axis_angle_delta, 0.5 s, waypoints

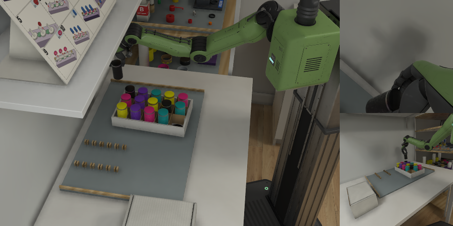R 622 -490 191, -14 -26 -95, 89 -46 -1, 37, tips 15 19 124, 24 72 126, 6 70 125, -10 42 58. Base. Camera 793 1106 1293, -19 -73 -66, -97 25 0

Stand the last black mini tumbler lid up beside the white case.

position: -3.4 13.7 2.1; rotation: -0.04 0.12 0.99 17.3; gripper: 2.2; thumb: 0.1 1.4 -0.2; index: -0.1 -0.7 -0.1; middle: 0.0 -0.5 -0.1; ring: 0.0 0.0 -0.1
base: 0.0 0.0 0.0
